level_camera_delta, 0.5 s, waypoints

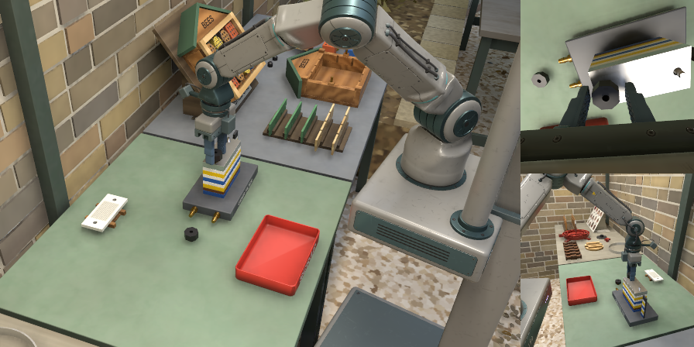R -72 794 1143, 0 100 0, 46 0 89, 44. Base. Camera 944, 3 60 80, 100 -5 0

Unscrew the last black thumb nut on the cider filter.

R500501499500488500462 B500500500
